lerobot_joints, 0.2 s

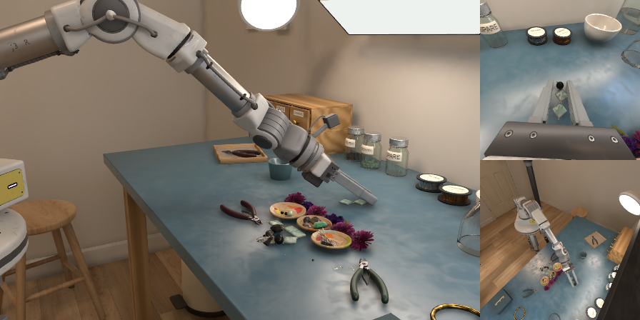R joints -27 65 7 69 -128 14 -51, 733 378 15, 77 28 -57, 34 -94 0, 26. Torso joints 185. Camera 746 -500 329, -29 92 -27, 95 30 -1
{"j1.pos": -26.7, "j2.pos": 64.7, "j3.pos": 6.8, "j4.pos": 68.9, "j5.pos": -127.9, "j6.pos": 14.4, "j7.pos": -51.0, "grip.pos": 33, "t1.pos": 184.8}

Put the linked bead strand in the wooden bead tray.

{"j1.pos": -26.8, "j2.pos": 64.7, "j3.pos": 6.8, "j4.pos": 68.9, "j5.pos": -127.8, "j6.pos": 14.5, "j7.pos": -51.0, "grip.pos": 0, "t1.pos": 184.8}
